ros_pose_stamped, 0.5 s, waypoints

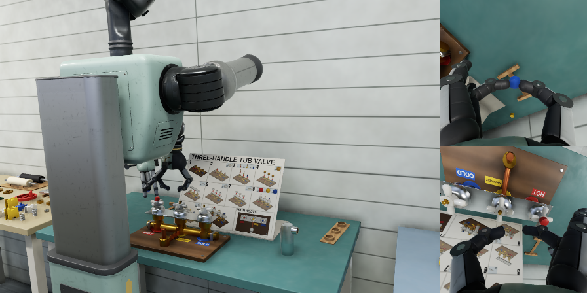R 319 42 173, 0 7 -100, -31 95 7, 27, tips 0 -23 129, 23 101 131, 0 22 131, -23 102 129. L 467 281 109, -5 -6 -100, 69 72 -8, 13, tips 0 17 129, 23 -78 145, 0 -13 130, -23 -78 145. Base. Camera -732 -697 545, 88 45 -17, 45 -89 -4
right_pose: {position: {x: 0.3186, y: 0.0423, z: 0.1732}, orientation: {x: -0.156, y: 0.987, z: 0.037, w: 0.006}}
right_gripper: {position: 0.0273}
right_thumb: {thumb_x: 0.0000, thumb_y: -0.0232, thumb_z: 0.1291}
right_index: {index_x: 0.0230, index_y: 0.1006, index_z: 0.1310}
right_middle: {middle_x: 0.0000, middle_y: 0.0218, middle_z: 0.1305}
right_ring: {ring_x: -0.0230, ring_y: 0.1022, ring_z: 0.1292}
left_pose: {position: {x: 0.4673, y: 0.2807, z: 0.1091}, orientation: {x: -0.372, y: -0.927, z: 0.038, w: 0.010}}
left_gripper: {position: 0.0128}
left_thumb: {thumb_x: 0.0000, thumb_y: 0.0173, thumb_z: 0.1287}
left_index: {index_x: 0.0230, index_y: -0.0777, index_z: 0.1448}
left_middle: {middle_x: 0.0000, middle_y: -0.0131, middle_z: 0.1301}
left_ring: {ring_x: -0.0230, ring_y: -0.0778, ring_z: 0.1448}
base: {forward: 0.0000, left: 0.0000, turn_left: 0.000}

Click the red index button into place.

right_pose: {position: {x: 0.3253, y: -0.0879, z: 0.1719}, orientation: {x: -0.417, y: 0.908, z: 0.031, w: 0.003}}
right_gripper: {position: 0.0280}
right_thumb: {thumb_x: 0.0000, thumb_y: -0.0236, thumb_z: 0.1297}
right_index: {index_x: 0.0230, index_y: 0.1037, index_z: 0.1279}
right_middle: {middle_x: 0.0000, middle_y: 0.0212, middle_z: 0.1302}
right_ring: {ring_x: -0.0230, ring_y: 0.1026, ring_z: 0.1288}
left_pose: {position: {x: 0.4209, y: 0.1713, z: 0.1527}, orientation: {x: -0.261, y: -0.964, z: 0.043, w: 0.007}}
left_gripper: {position: 0.0000}
left_thumb: {thumb_x: 0.0000, thumb_y: 0.0083, thumb_z: 0.1236}
left_index: {index_x: 0.0230, index_y: -0.0781, index_z: 0.1447}
left_middle: {middle_x: 0.0000, middle_y: 0.0009, middle_z: 0.1221}
left_ring: {ring_x: -0.0230, ring_y: -0.0783, ring_z: 0.1446}
